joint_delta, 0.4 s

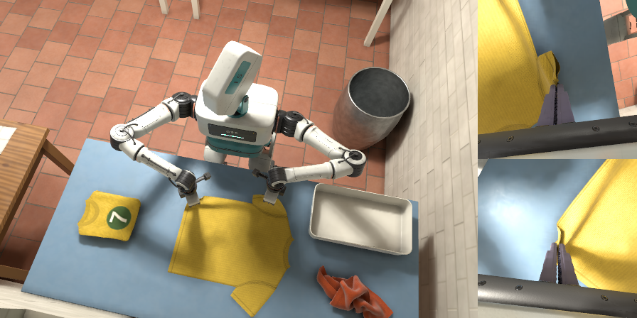R joints 113 35 -104 110 107 -83 -50, 406 -122 38, -1 0 -100, 85 53 0, 4. L joints 116 55 -97 125 -69 93 -30, 345 210 81, 0 0 -100, -99 17 0, 3. Torso joints 207. Base. Camera 826 152 1536, -40 -7 -91, -19 98 1

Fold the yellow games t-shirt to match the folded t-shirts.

R525485488460526494609502 L530454497385525532483498 B500500500
